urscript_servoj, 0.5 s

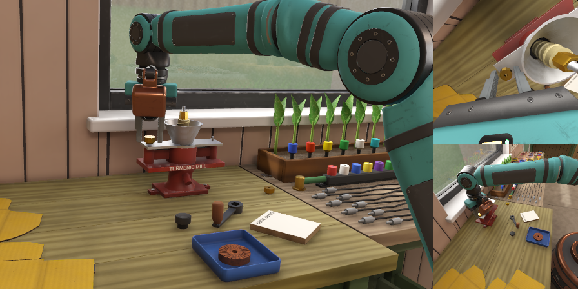R joints -23 25 69 0 85 -143, 843 327 135, 0 0 -100, -25 -97 0, 35. Camera -184 552 372, 91 -34 -23, -34 -94 7
servoj([-0.3962, 0.4380, 1.2065, 0.0009, 1.4916, -2.4895])
rq_move(174)

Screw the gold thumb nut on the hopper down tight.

servoj([-0.3967, 0.4388, 1.2050, 0.0000, 1.4943, -2.4955])
rq_move(255)
